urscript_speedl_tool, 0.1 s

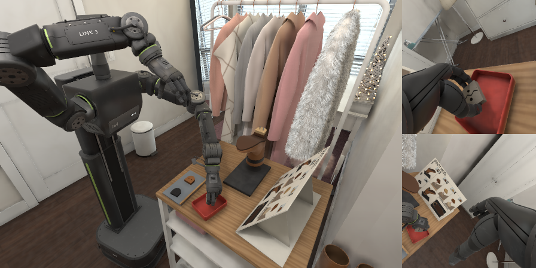R -83 234 571, 0 100 0, 90 0 -43, 81, tips 13 -10 103, 18 89 104, 3 90 105, -11 90 102, -24 88 86. L 32 702 604, 0 100 0, -5 0 100, 39, tips 13 -14 104, 20 -65 105, 4 -66 105, -8 -35 47, -18 -35 43. Base. Camera 761, -1 53 85, 100 1 0

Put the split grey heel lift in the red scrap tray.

speedl(in_tool([0.000, 0.000, 0.000, 0.00, 0.00, 0.00]), a=5) # right
rq_move(0) # right
set_thumb([0.000, 0.000, 0.000]) # right
set_index([0.000, 0.000, 0.000]) # right
set_middle([0.000, 0.000, 0.000]) # right
set_ring([0.000, 0.000, 0.000]) # right
set_little([0.000, 0.000, 0.000]) # right
speedl(in_tool([0.008, 0.030, 0.050, 0.00, 0.00, 0.00]), a=5) # left
rq_move(179) # left
set_thumb([0.000, 0.000, 0.000]) # left
set_index([0.000, 0.000, 0.000]) # left
set_middle([0.000, 0.000, 0.000]) # left
set_ring([0.000, 0.000, 0.000]) # left
set_little([0.000, 0.000, 0.000]) # left
set_base([0.000, 0.000, 0.00])
